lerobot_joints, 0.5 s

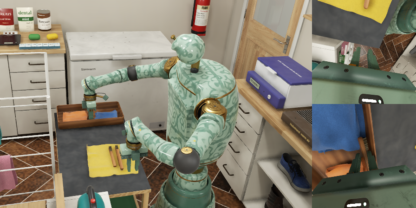R joints 56 51 -52 89 109 -106 -118, 505 -314 28, 0 20 -98, -1 98 20, 21. L joints 96 54 -95 125 118 -103 13, 394 216 114, -1 -1 -100, -100 0 1, 22. Torso joints 318. Base. Camera 712 1371 1132, -28 -82 -50, -96 28 8
{"right_j1.pos": 56.1, "right_j2.pos": 51.5, "right_j3.pos": -51.7, "right_j4.pos": 89.5, "right_j5.pos": 109.0, "right_j6.pos": -105.8, "right_j7.pos": -118.1, "right_grip.pos": 19, "left_j1.pos": 95.9, "left_j2.pos": 54.4, "left_j3.pos": -95.1, "left_j4.pos": 125.1, "left_j5.pos": 117.8, "left_j6.pos": -102.7, "left_j7.pos": 13.1, "left_grip.pos": 20, "t1.pos": 318.4, "forward.pos": 0.0, "left.pos": 0.0, "turn_left.pos": 0.0}

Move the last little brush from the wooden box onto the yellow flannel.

{"right_j1.pos": 55.8, "right_j2.pos": 51.2, "right_j3.pos": -51.7, "right_j4.pos": 89.2, "right_j5.pos": 108.5, "right_j6.pos": -105.4, "right_j7.pos": -118.5, "right_grip.pos": 19, "left_j1.pos": 95.9, "left_j2.pos": 54.4, "left_j3.pos": -95.1, "left_j4.pos": 125.1, "left_j5.pos": 117.8, "left_j6.pos": -102.7, "left_j7.pos": 13.1, "left_grip.pos": 20, "t1.pos": 318.5, "forward.pos": -0.1, "left.pos": 0.0, "turn_left.pos": 0.0}
